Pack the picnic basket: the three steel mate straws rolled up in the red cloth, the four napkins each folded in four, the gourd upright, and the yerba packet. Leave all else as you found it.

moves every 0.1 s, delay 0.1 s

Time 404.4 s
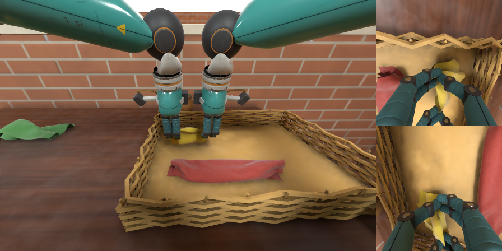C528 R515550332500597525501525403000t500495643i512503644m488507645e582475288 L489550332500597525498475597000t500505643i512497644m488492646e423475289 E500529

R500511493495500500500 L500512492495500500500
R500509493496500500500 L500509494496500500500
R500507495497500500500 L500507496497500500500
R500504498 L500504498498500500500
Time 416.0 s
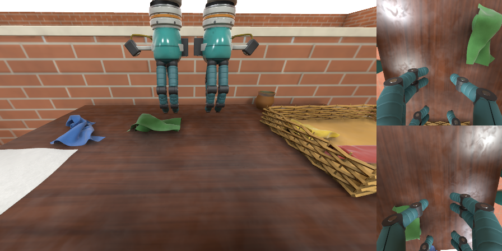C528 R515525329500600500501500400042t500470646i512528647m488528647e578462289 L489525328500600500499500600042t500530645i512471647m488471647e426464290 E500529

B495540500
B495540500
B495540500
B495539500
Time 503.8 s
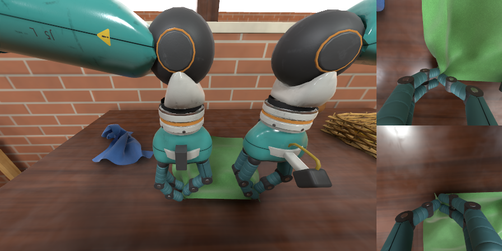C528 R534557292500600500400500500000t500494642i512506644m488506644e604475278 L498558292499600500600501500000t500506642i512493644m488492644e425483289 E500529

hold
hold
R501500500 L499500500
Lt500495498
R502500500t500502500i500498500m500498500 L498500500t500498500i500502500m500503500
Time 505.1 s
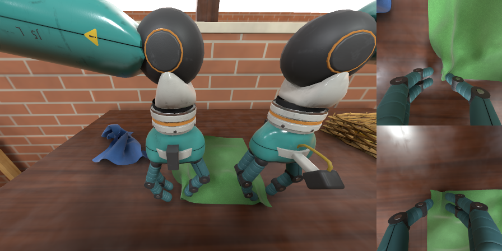C528 R537558291500600500400500500025t500479645i512520647m488520647e606475276 L495558292499600500600501500025t500522646i512480646m488480647e423482288 E500529

R503500500t500496500i500504500m500504500 L497500500i500496500m500496500
R502500500t500496500i500504500m500504500 L498500500t500505500i500496500m500496500
R501500500 L498500500t500503500
R501500500m500502500
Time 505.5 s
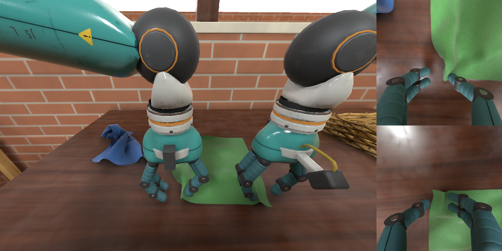C528 R538558292500600500400500500035t500474645i512525647m488525647e607475276 L494558292499600500600501500035t500527646i512475646m488475647e422482288 E500529

hold
hold
R500492500 L500492500
R499484500 L500484501
R499478500 L500477507
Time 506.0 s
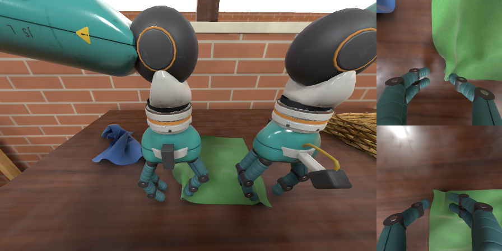C528 R538556291500600499400500500037t500473645i512526647m488526647e608474275 L493556292499600500600501500037t500528646i512474646m488474647e421481288 E500529

R498478498 L500475515
R495485498 L500481525
R492494496 L499490533
R490498497 L500494537
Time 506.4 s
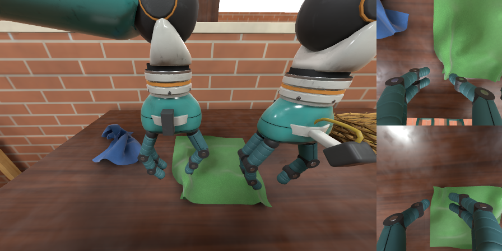C528 R537548291500600500400500500037t500473645i512526647m488527647e608469276 L493547298499600500600501500037t500528646i512474646m488474647e421476289 E500529

R489498497 L500495538
R487499497 L500497538
R484500498 L502499537
R478500499500501500500 L506500537500501500500
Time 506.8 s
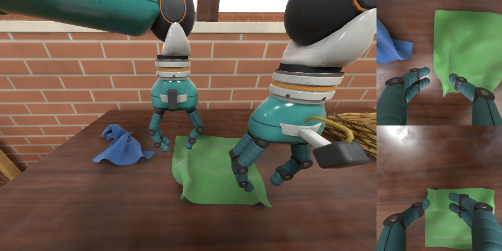C528 R532547289500600500400500500037t500473645i512526647m488527647e604470278 L493545315499600500600501500037t500528646i512474646m488474647e424474290 E500529

R471500500501503500500 L510501536501502500500
R466500500501503500500 L514501532501503500500
R464500500500502500500e465502514 L516502528
R463500500500502500500 L517503525501502501500
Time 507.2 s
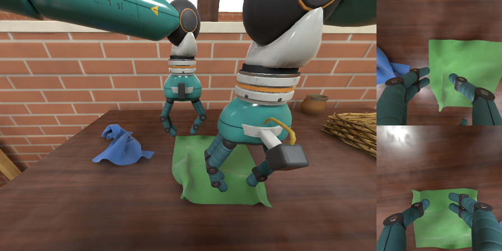C528 R520547289500600500400500503037t500473645i512526647m488527647e593473284 L497545330499600499600501497037t500528646i512474646m488474647e436475291 E500529

R464500501500502500500 L517503522501502501500
R470500501 L515504517
R479499501500501501500 L510503512501501500500
R490500500 L505501506
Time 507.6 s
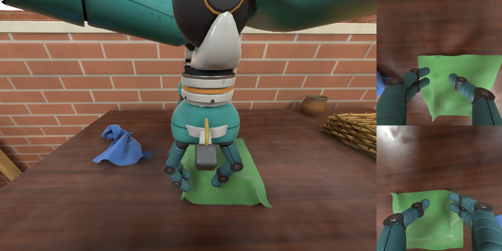C528 R505548289501600500400501506037t500473645i512526647m488527647e578474289 L504547340498600499600502494037t500528646i512474646m488474647e451477290 E500529

R497500500
R500500500
hold
B500499499
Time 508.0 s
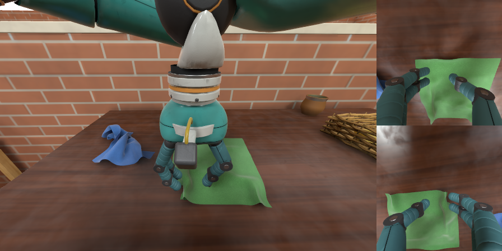C528 R502547290500600500400500507037t500473645i512526647m488527647e576475289 L506547341498600500600502493037t500528646i512474646m488474647e454477290 E500529

B503495496
B508488490
R502500501500500500500 B512482486
R502501502 B511483486
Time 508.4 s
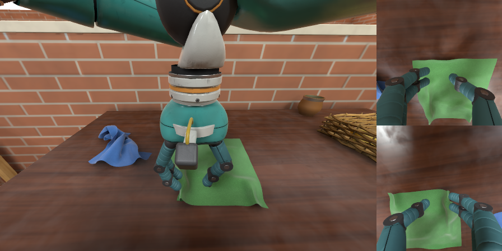C528 R502547290500600500400500507037t500473645i512526647m488527647e577475290 L506547341499600500600501493037t500528646i512474646m488474647e454477290 E500529

B507489492
hold
hold
hold
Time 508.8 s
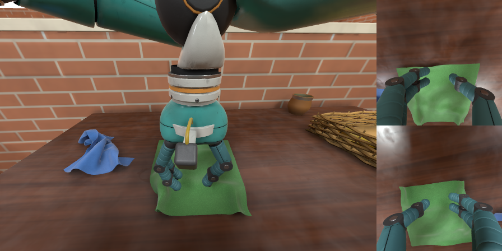C528 R502548290500600500400500506037t500473645i512526647m488527647e575475289 L506547341498600500600502493037t500528646i512474646m488474647e453477290 E500529

L501501501
hold
hold
hold
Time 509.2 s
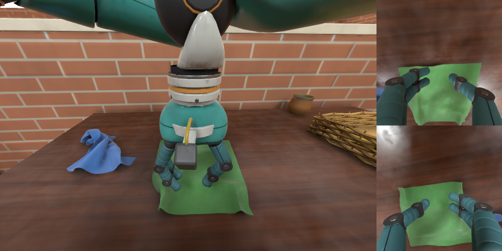C528 R502548290500600500400500506037t500473645i512526647m488527647e575475289 L506548341498600500600502493037t500528646i512474646m488474647e454477290 E500529

R500504499 L499504499
R502509499500499500500 L500509498500499500500
R502514499 L500514496
R502517499500499500500 L499517494500499500500
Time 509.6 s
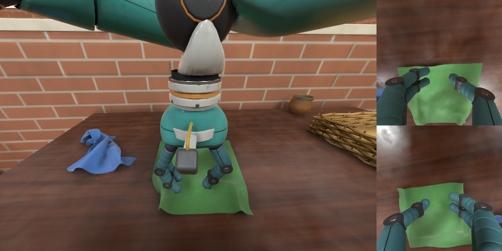C528 R502549289500600500400500506037t500473645i512526647m488527647e576476289 L506549341498600500600502494037t500528646i512474646m488474647e454478290 E500529

R502518498500498500500 L498519494500498500500
R503518498500498500500 L498518495500498500500
R503515498 L499514496
R502510499500499500500 L500510497500499500500
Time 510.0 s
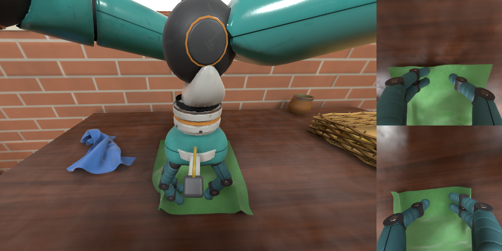C528 R503557288500600500400500504037t500473645i512526647m488527647e576481288 L505557338498600500600502496037t500528646i512474646m488474647e452482289 E500529

R501505500 L500505499
hold
R500500500
hold
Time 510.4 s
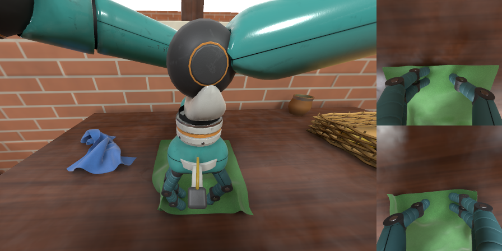C528 R504560288500600500400500503037t500473645i512526647m488527647e576482288 L505560338498600500600502497037t500528646i512474646m488474647e452483289 E500529

hold
R500501500 L500502499
R500503500 L500504500
R500504500 L500504500
R500504500 L500504500
R500504500i500501500 L500504500
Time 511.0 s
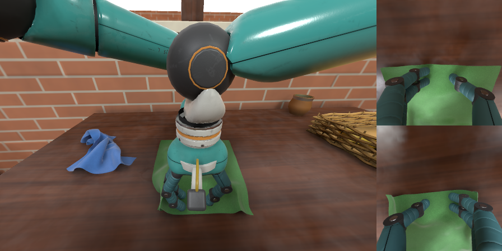C528 R504561288500600500400500503037t500473645i512526647m488526647e576483288 L505561338498600500600502497037t500528646i512474646m488474647e453484289 E500529

R501504500500500500500 L500505500
hold
Ri500502501
L499505500t500501500
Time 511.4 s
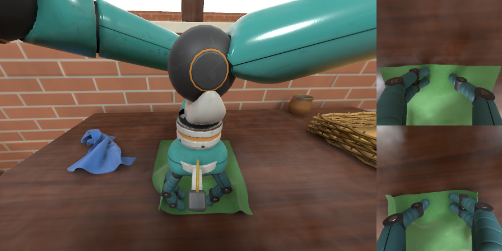C528 R504561288500600500400500503037t500473645i512526646m488526646e576483288 L505561338499600500600501497037t500527645i512474646m488474646e453484289 E500529

Rt500500501
Rt500502501i500499501m500498501 Lt500498500i500502500m500502500
Rt500504500i500497500m500497500 L500504500500500501500t500497500
R500503500t500510497i500493498m500492498 Lt500493498i500505499m500505499
R501503500500500501500t500514496i500489497m500489497 L499503500500500501500t500489497i500508498m500508498
Ri500490498m500490498 L498503500500500502500t500491498i500506499
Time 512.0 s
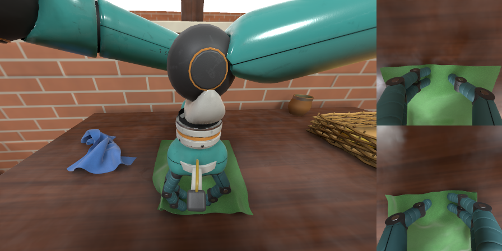C528 R503561288499600500400499503026t500479644i512521645m488521645e576483288 L505561338498600500600502497030t500524644i512477646m488477646e453484289 E500529

R501501501500500501500t500507498i500493499m500493499 Lt500490498i500507499m500507499
R500501501t500505499i500494499m500494499 L500501500500500501500t500493498i500506499m500506499
R500502500500500501500t500505499 L500502500500500501500t500493498i500506499m500506499
Ri500496500m500496500 L501503500500500501500t500495499i500505499m500505499
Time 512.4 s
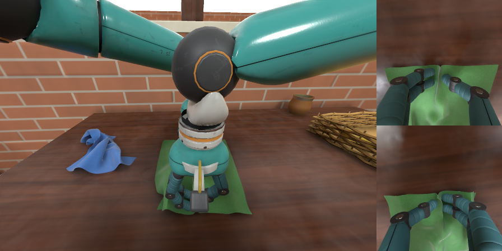C528 R504561288498600500400498503006t500489641i512512643m488512644e577483288 L505562338496600500600504497011t500513641i512485644m488485644e454484289 E500529

R501503500500500501500t500503500i500496500m500497500 Lt500496500i500504500m500504500
Rt500503500m500497500 L500503499500500501500t500497500i500504500m500504500
R501504500t500503500i500497500m500497500 L500504500t500497500i500504500m500504500
R501504500500500501500t500503500i500497500m500496500 Lt500496500i500504500m500504500
